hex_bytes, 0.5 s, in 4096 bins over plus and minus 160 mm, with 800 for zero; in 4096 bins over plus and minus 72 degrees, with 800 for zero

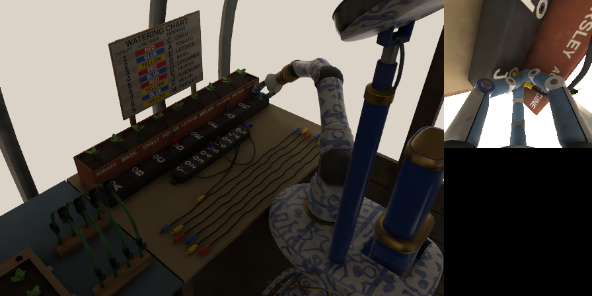R 152 953 1631, -60 68 42, -42 -71 56, 1, tips 0 -1 143, 12 4 146, -10 6 145. Base. Camera 1037, -1 62 79, 100 1 0

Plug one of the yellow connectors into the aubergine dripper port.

8218847718A77A97B9DD18006B187E9468B88BA6C18B88BA800800800
